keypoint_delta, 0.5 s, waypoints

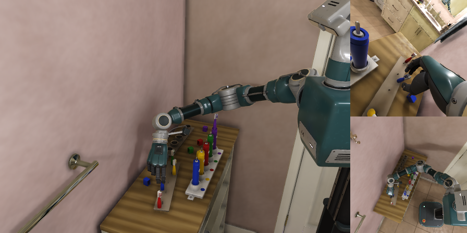R -46 770 952, 0 100 0, -12 0 -99, 32, tips 15 24 124, 24 70 126, 6 70 125, -10 40 66, -21 39 59. Base. Camera 1703, 0 46 89, 100 -1 0

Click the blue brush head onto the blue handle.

R501534499498499497499500506t499500500i500500500m500501500r500500500l500500500 B500500500
